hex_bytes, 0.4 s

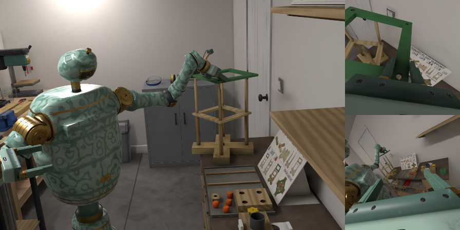R -430 424 1008, 83 7 55, 53 23 -82, 110. L 235 378 1782, 74 57 35, 43 0 -90, 37. Base. Camera 911, -2 30 95, 100 7 0

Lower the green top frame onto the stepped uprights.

80080080080080080000083661F8D89547CF70CC08800800800
